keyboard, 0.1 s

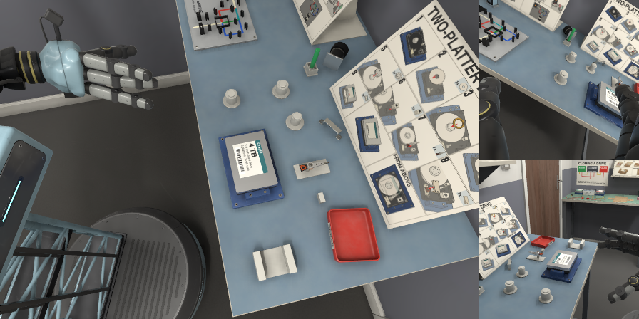R -235 472 417, 86 38 35, 48 -35 -80, 152, tips 0 -93 176, 30 122 159, 0 90 178, -30 122 159. Camera 658, -1 93 37, 100 1 0

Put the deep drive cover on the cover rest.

> d16 f2 s10 i2 e2 j1
